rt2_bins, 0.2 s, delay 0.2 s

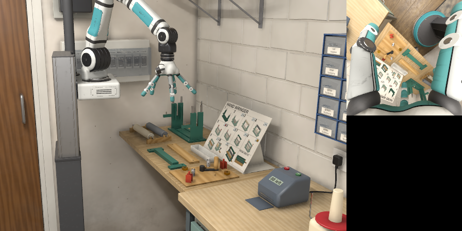R 338 -348 1248, 0 -1 -100, 0 100 -1, 158, tips 0 -90 147, 113 -37 129, 53 73 147, -53 73 147, -113 -37 129. Base. Camera -76 -2045 1598, 24 94 -25, 97 -25 1

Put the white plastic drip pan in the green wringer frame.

0 139 139 124 128 128 115 13 128 134 128 128 128 128 125 123 128 131 123 128 128 128 128 128 128 128
